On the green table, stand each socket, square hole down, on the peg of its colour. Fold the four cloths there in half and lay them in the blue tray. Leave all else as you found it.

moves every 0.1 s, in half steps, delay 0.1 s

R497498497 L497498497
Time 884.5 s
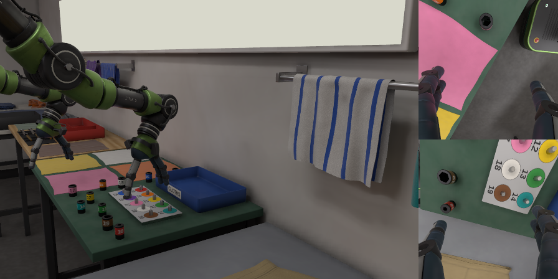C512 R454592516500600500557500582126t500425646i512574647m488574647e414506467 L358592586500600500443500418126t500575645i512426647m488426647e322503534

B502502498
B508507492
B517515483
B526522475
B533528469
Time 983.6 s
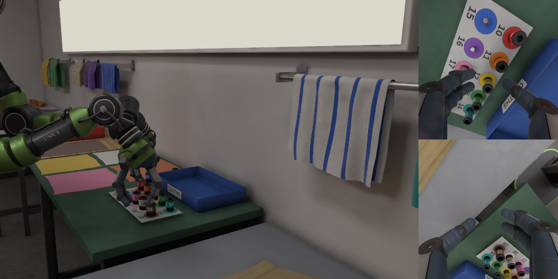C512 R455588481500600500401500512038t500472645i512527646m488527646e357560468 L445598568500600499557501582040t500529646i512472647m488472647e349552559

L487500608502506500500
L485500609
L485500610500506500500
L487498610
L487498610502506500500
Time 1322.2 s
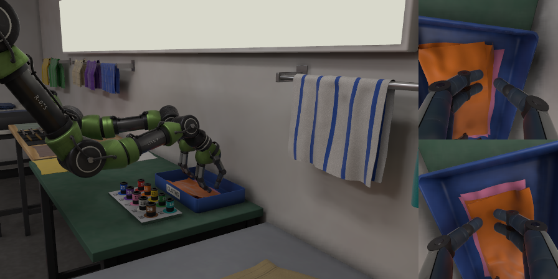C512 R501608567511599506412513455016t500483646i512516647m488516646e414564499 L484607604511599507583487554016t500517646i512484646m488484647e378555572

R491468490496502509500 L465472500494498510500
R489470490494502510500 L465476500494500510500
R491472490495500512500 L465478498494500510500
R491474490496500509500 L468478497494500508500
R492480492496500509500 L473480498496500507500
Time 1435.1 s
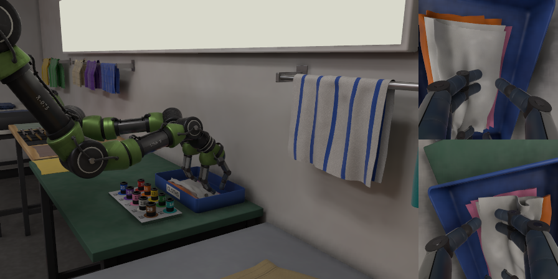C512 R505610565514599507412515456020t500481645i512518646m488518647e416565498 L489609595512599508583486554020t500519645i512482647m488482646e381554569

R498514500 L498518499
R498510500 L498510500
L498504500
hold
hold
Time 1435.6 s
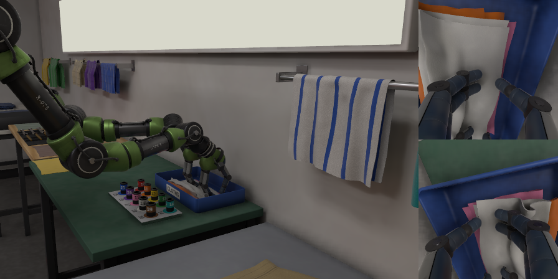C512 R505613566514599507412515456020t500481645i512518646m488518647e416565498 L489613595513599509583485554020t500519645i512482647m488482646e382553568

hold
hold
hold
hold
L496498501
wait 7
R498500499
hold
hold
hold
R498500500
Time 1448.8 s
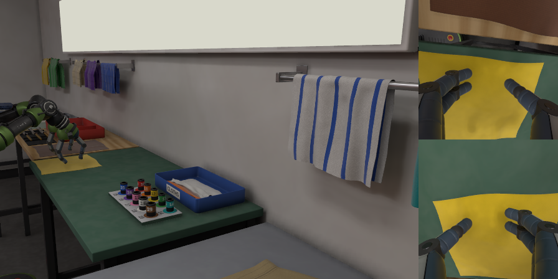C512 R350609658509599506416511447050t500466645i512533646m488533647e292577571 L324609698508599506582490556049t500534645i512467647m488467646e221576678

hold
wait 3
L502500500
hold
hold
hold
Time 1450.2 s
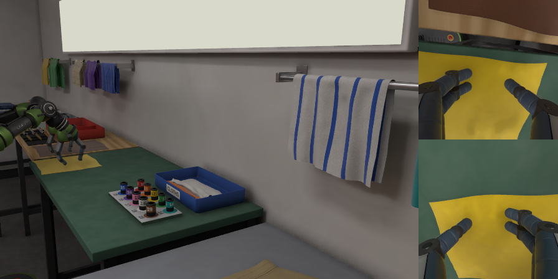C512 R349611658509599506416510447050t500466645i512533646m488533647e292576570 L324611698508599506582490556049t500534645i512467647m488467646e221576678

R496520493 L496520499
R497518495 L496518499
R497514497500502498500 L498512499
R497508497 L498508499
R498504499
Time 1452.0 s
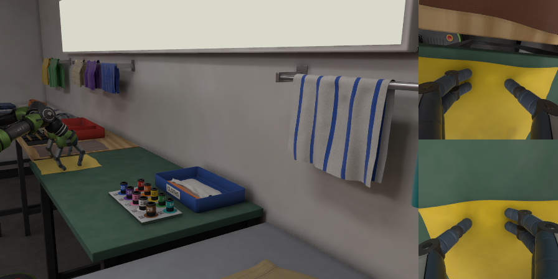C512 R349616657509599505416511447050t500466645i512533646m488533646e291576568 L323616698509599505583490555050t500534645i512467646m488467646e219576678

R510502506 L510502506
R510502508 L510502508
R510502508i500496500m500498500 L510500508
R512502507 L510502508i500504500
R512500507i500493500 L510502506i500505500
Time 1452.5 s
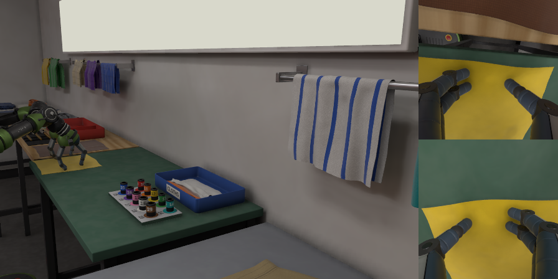C512 R350616658509599505416510447052t500466645i512538647m488534647e292576571 L325616699509599505583490555051t500534645i512464647m488467646e221576677

R512500507i500492499 L510500506
R510500506i500493499 L512500505501500498500i500506500
R510500506 L512500505i500506500
R508500506 L510500506
R508500506 L508500506i500505499
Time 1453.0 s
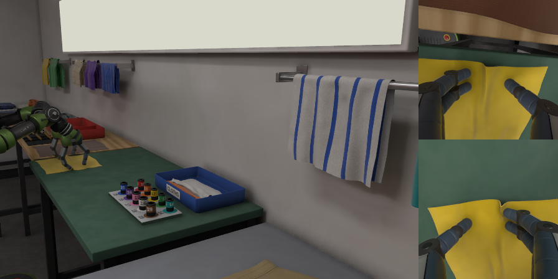C512 R353616659509599505416511447048t500466645i512530646m488533647e292577573 L327616701509599506583489555050t500534645i512466647m488467646e223577677

R508500506i500501500 L508500506
R510500506 L508500506
Ri500502500 L507500504i500501500
R504500501i500502500 Li500500501
Li500499500
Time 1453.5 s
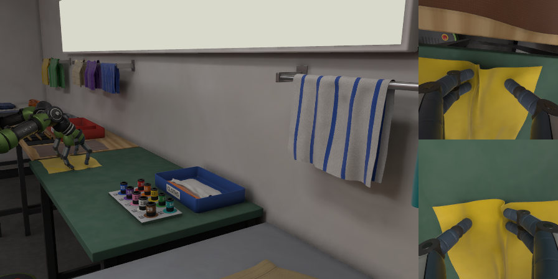C512 R355616661509599505416511447049t500466645i512531646m488534647e293577575 L329616702509599506583489555048t500534645i512470646m488467646e225577677

Li500499500
Rm500498499 Li500499500
Li500498500
hold
Rm500500501
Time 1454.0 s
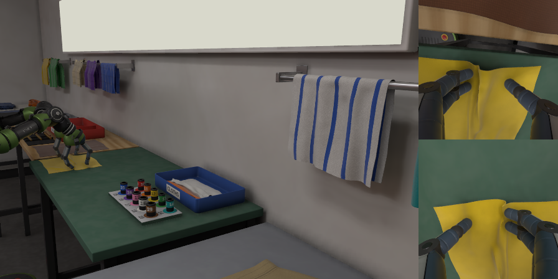C512 R355616661509599505416511447049t500466645i512532646m488533646e293577575 L329616702510599506583489555049t500534645i512469646m488467646e225577678

Li500498500
Rt500505500i500496500m500496500 Lt500496500i500503500m500505500
R498498499499498502500t500502500i500499500m500499500 L498498499499500502500
R498498499497498505500t500507499i500495499m500495499 L498496499497500505500t500499500i500500501m500501500
R498496499496500509500t500502500i500499500m500499500 L500494498494500510500t500496500i500503500m500502500
R498496499495500512500t500506499i500495500m500495500 L497496497493500512500t500500501i500500501m500500501
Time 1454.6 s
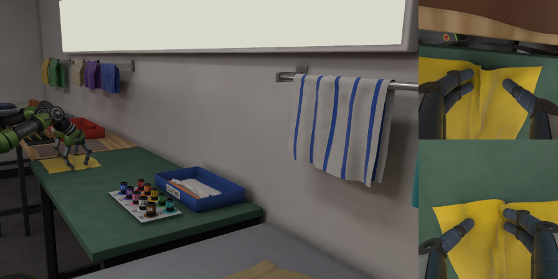C512 R355616661507600504416508447041t500471645i512530646m488530646e294577576 L329616702508600505583491555044t500531645i512470647m488470646e226577678

R498496499493500514500t500499501i500501501m500500501 L497498497491500514500t500495499i500504499m500504499
R496498499491500514500t500504500i500497500m500497500 L497498497491500514500t500499500i500501500m500501500
R498500499491500513500t500498500i500500501m500499500 L497498497491500514500t500501500m500501500
R498500499493500512500t500498500m500499500 L495498497493500512500t500502500
R497500497492498510500m500501500 L495500497492500510500t500501500
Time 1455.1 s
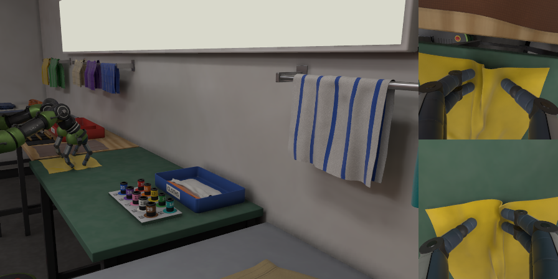C512 R355616660497600498415496447037t500473645i512528647m488527647e296578581 L329615701497600498583504556040t500529645i512472647m488472647e232578678

R496500499494500510500 L497500497494500508500
Ri500500499 L500500498495500505500
R498502499 L498502499499500504500
hold
hold
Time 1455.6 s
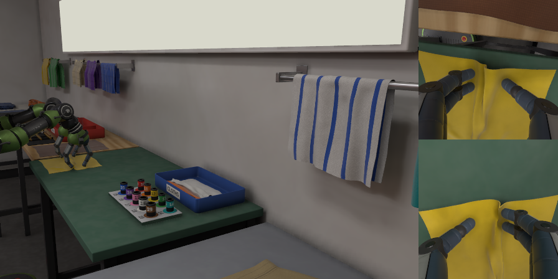C512 R354616660492600495416490447040t500471645i512528646m488528647e298578583 L328616701492599494583510555040t500529645i512472647m488472647e236578679

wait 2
R498502499 L498502500
hold
R498504499 L498504499
L498504499
R495502497 L495504497
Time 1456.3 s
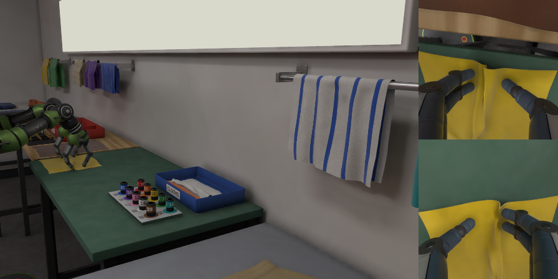C512 R354616660492600495416490447040t500471645i512528646m488528647e298578583 L328616701491599495583510555040t500529645i512472647m488472647e236578679

R492502494499500502500 L490502494
R490502492 L488502493t500500501
R487502491 L487502491
R486502491 L486502491
R486500491 L486502491t500496500
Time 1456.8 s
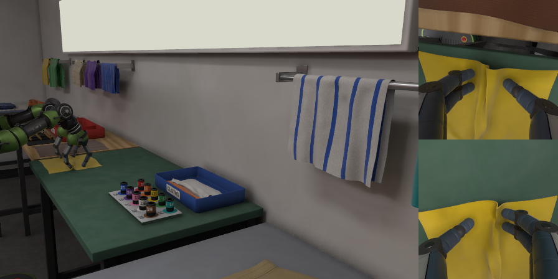C512 R353616660492600495416490447041t500470645i512528646m488528647e297578582 L327616700492600495583509555043t500532646i512472647m488472647e234578678

R486500491 L486502491
R488502493t500502501 L487502491t500495499
R488500493 L487500491t500495499
R488502493 L487500491
R487502491t500503500 L488500493
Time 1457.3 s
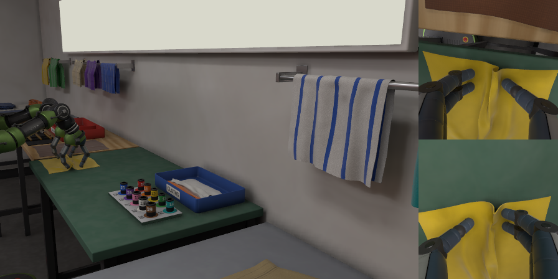C512 R351616658492600495416490447042t500469646i512528646m488528647e296578580 L325616699492600495583510555040t500529646i512472647m488472647e232578678

R487502491 L490500492
R487500491t500503499 L490500492
R488500493t500503499 L490500494t500499500
L493500496t500501500
hold
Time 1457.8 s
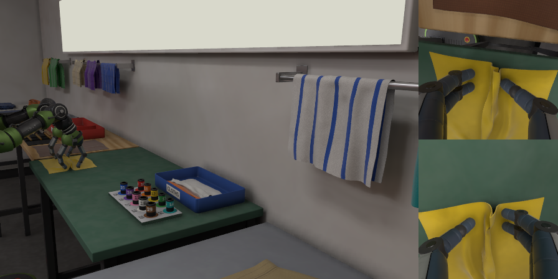C512 R349616657491599495416490447040t500471646i512528646m488528647e295578578 L323616697491599495583510555038t500527645i512472647m488472647e230578678

Rt500499500
L498500499
hold
Rt500505500i500496500m500495500 Lt500495500i500505500m500505500
R498500499501500496500 L500500500501500498500
R498500499502500493500t500505500i500496500m500495500 L502500501503498495500i500505500m500505500
R498500499504500493500t500505500i500496500m500495500 L503500503502498493500t500495500i500505500m500505500
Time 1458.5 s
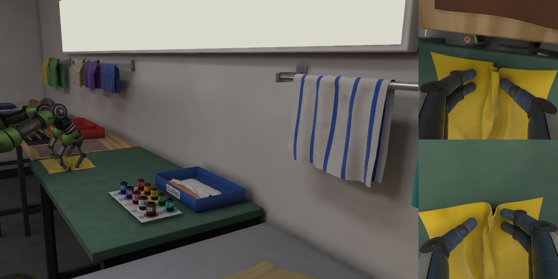C512 R348616656491599495416490447033t500475645i512525646m488525647e295578578 L322616697492600495583510555033t500525645i512475647m488475647e229578678

R498500499506500492500t500505500i500496500m500495500 L503500503502500493500t500495500i500505500m500505500
R498502499504500493500t500505500i500496500m500495500 L505500503504500493500t500495500i500505500m500505500
R498500500504500493500t500505500i500496500m500495500 L505500503504500493500t500495500i500505500m500505500
Rt500505500i500496500m500495500 Lt500495500i500505500m500505500
Rt500505500i500496500m500495500 Lt500495500i500505500m500505500
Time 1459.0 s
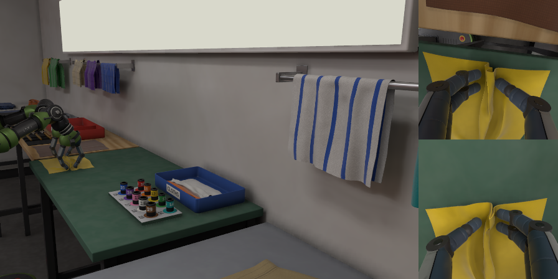C512 R348617656497600498416497447020t500482646i512520646m488518647e293577575 L324617698497600497583504556019t500518645i512482647m488482647e227577678

R500500498t500505500i500496500m500495500 Lt500495500i500505500m500505500
Rt500505500i500496500m500495500 Lt500495500i500505500m500505500
Rt500505500i500496500m500495500 Lt500495500i500505500m500505500
Rt500505500i500496500m500494500 Lt500495500i500506500m500506500
Rt500506499i500495500m500494499 Lt500494500i500506500m500506500
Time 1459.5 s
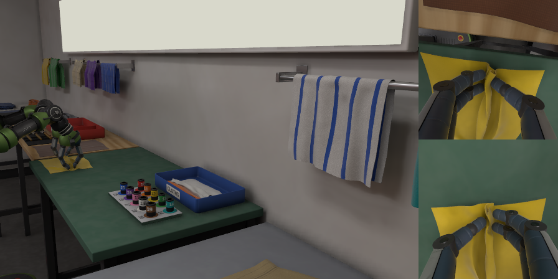C512 R349617657498600499415498447007t500489646i512515646m488512647e293577574 L324617698498600498583503556006t500512646i512488647m488489647e227577678

Rt500507499i500495500m500493499 Lt500494500i500507499m500506500
Rt500502499i500495500m500492499 Lt500495499i500509498m500506499
Ri500495500m500498499 Lt500497498i500504498m500504499
Ri500494500 Lt500492496i500507497m500506497
Ri500494500 Lt500487494i500511495m500509496
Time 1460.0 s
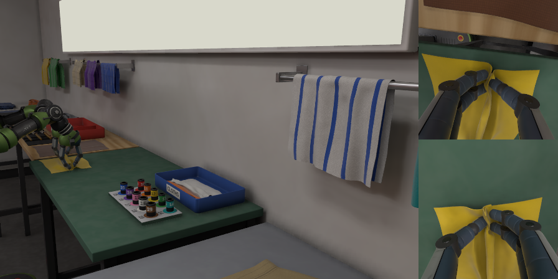C512 R349616656498600499415498447002t500490647i512510647m488509648e293577574 L324616698498600498583503556000t500508647i512492648m488494648e227577678

Ri500493499 Lt500484492i500513494m500512494
Rt500505498i500495498m500496499
Rt500510496i500492496m500492497
Rt500514493i500489494m500489495 Lm500511495
Rm500489495
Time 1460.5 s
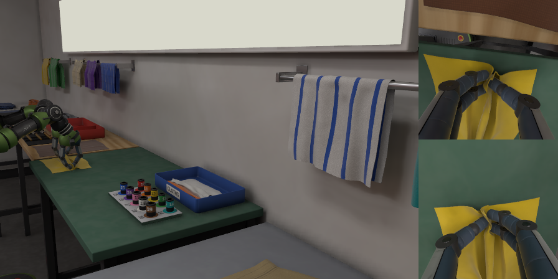C512 R348616656498600499415497447000t500492646i512506647m488507647e293577574 L324617698498600498583503556000t500507646i512493647m488495647e227577678

hold
Rt500512494m500490496
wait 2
R498496499 L500496498
R498492500 L500492498
R499482502 L501482498502500500500
R499474502 L501472496
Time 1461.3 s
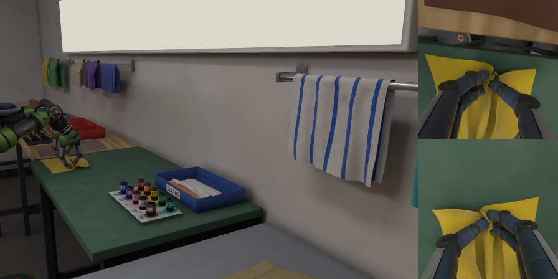C512 R348616656498600499415497447000t500493645i512506647m488506646e293577574 L324616698498600498583503556000t500507646i512493647m488495647e227577678

R499464502 L501462496t500485493
R499460502 L499458496502500500500
R499456502501498498500 L497456497501500498500
R500456502 L497456497501500498500
R500456500501500498500 L497454497501500498500
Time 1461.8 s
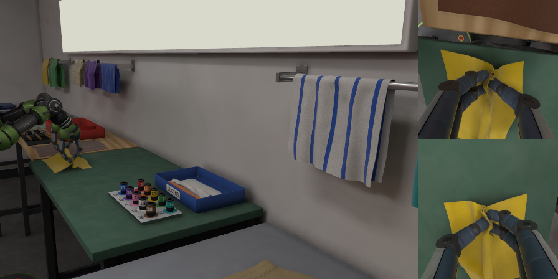C512 R348609657498600499416498446000t500493645i512506646m488506646e294577576 L324608698498600499583502556000t500507646i512493647m488495647e229577678

R500458500501500498500 L500454498
R500458500 L500454498
R502458501 L500454498
R502456501 L502454500
R504458501 L504454501
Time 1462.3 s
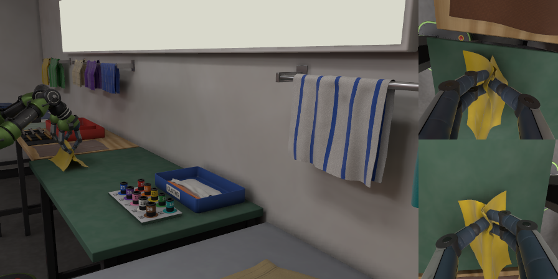C512 R349599658500600500416500446000t500493645i512506646m488506646e296578579 L324598697500600500583500556000t500507646i512493647m488495647e232578679

R505458503500502500500 L504456501
R509460504 L506458501
R513462503 L509460502
R518462506 L515462505
R522464507 L522464507
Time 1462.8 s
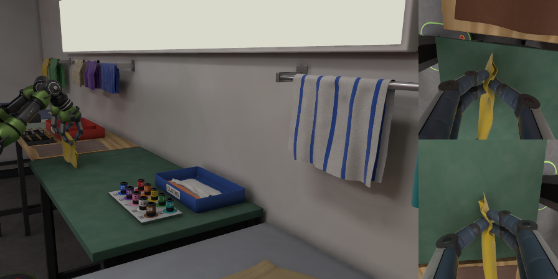C512 R351590658500600500415500447000t500493645i512506646m488506646e299578585 L326588698500600500583500556000t500507646i512493647m488495647e239578679

R529466509500502500500 L529464509
R533470509 L531468511
R535472510 L533472510
R535478510500502498500 L533478510
R535482510 L533482510
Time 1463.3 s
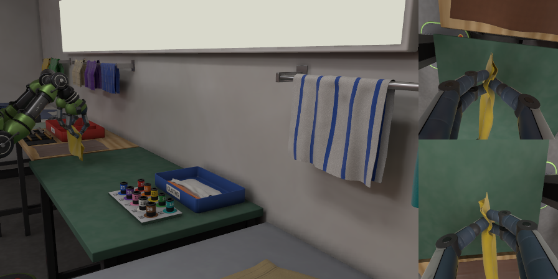C512 R358583661500600500415500448000t500493645i512506646m488506646e304578593 L332581700499600500583501556000t500507646i512493647m488495647e250578681

R536486512 L533486510501500498500
R536488512502502500500 L535488510
R538490512 L538490512
R538490512501502498500 L540490513501502498500
R540490513 L540490513
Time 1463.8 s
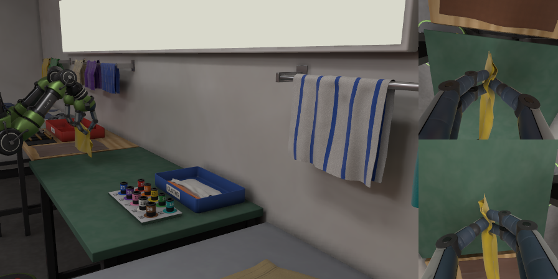C512 R366580663500600500414500449000t500493645i512506646m488506646e310577600 L341578703500600500583500556000t500507646i512493647m488495647e260576682

R540490513 L540490513
R540492513501502498500 L540492513501500498500
R540492513 L542494513
R540494513503502495500 L542494513503500497500
R540494513 L540494513
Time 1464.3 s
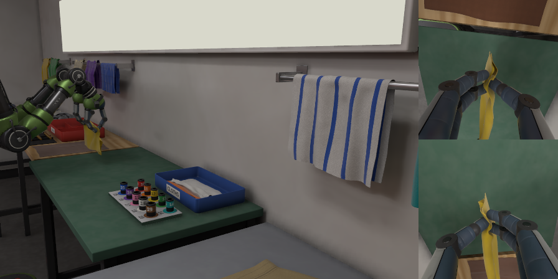C512 R376578667502600501414502450000t500493645i512506646m488506646e316575605 L351576706501600501583498556000t500507646i512493647m488495647e268574684

R540496513 L540496513501500496500
R541496515501500498500 L540496513501500496500
R541498515501502498500 L538496513
R540496513 L538496513501502498500
R538496513501502498500 L538498513501502498500
